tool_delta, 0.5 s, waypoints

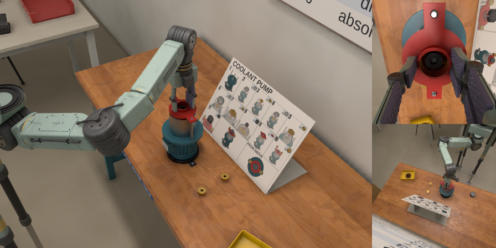R -11 825 989, 0 100 0, 87 0 50, 46. Base. Camera 1809, 0 68 73, 100 0 0

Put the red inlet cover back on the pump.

R498500501500500499490 B500500500
